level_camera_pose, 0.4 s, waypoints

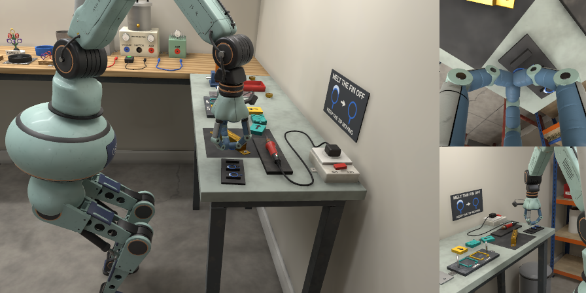R 47 414 801, 2 100 0, 28 -1 -96, 0, tips 0 -6 133, 7 4 133, -6 4 133. Base. Camera 462, 3 46 89, 100 -6 0
R512604450502600500528499404000t500500500i500500500m500500500 B500500500

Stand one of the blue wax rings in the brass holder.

R511594458514598516496517401000t500504497i496497496m504497498
